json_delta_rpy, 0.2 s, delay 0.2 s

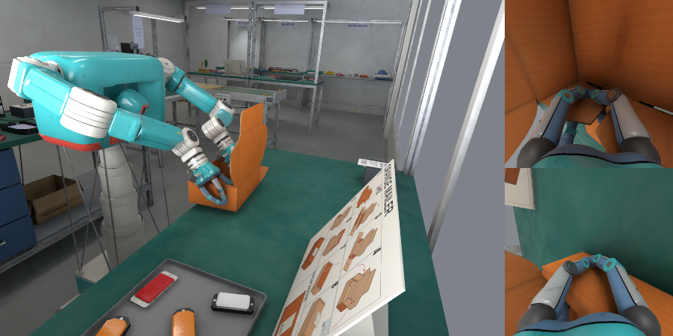R 559 -114 40, 66 -3 -75, -62 55 -56, 16, tips 0 -4 124, 7 0 124, 0 26 121, -20 0 121. L 530 136 31, 66 5 -75, -50 -71 -50, 1, tips 0 6 122, 7 0 123, 0 -8 123, -7 0 122. Base. Camera 933 -836 475, -34 86 -37, 92 39 5

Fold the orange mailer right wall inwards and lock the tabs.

{"right": {"position": {"x": -0.1, "y": -0.4, "z": -6.7}, "rotation": {"roll": -0.4, "pitch": 0.2, "yaw": 0.1}, "grip": 0.01}, "left": {"grip": 0.00}}
